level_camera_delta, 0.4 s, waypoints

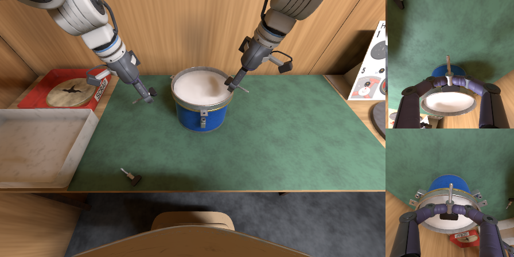R 122 294 377, -25 96 16, -53 0 -85, 7, tips 0 -12 130, 0 11 130. L -133 309 345, 25 96 15, -52 0 85, 7, tips 0 12 130, 0 -11 130. Base. Head 0 53. Camera 484, 0 80 59, 100 0 0

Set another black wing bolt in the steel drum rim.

R510489560528500543493t500502498i500495498 L524482573528501457493t500497499i500504498 B500500500 E501500
